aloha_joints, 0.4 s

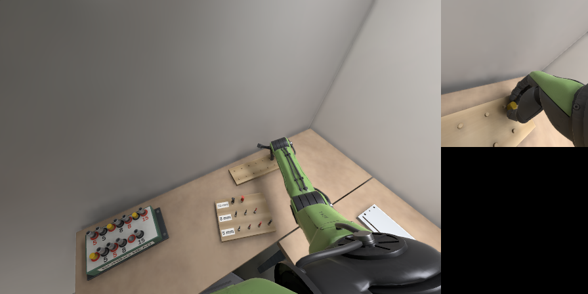R joints 25 26 57 -53 39, 585 -458 36, 2 -2 -100, 73 -69 3, 20, tips 15 29 125, 24 64 125, 6 64 125, -10 40 66. Torso joints 823. Base. Head -17 49. Camera 125 -23 755, 63 -20 -75, -30 -96 0
[0.434, 0.446, 1.003, -0.923, 0.674, 0.20, 0.015, 0.029, 0.125, 0.024, 0.064, 0.125, 0.006, 0.064, 0.125, -0.010, 0.040, 0.066, 0.823, 0.000, 0.000, 0.000, -0.300, 0.850]

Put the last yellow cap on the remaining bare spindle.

[0.433, 0.446, 1.001, -0.920, 0.675, 0.12, 0.015, 0.035, 0.125, 0.024, 0.059, 0.125, 0.007, 0.060, 0.125, -0.010, 0.040, 0.066, 0.823, 0.000, 0.000, 0.000, -0.297, 0.850]
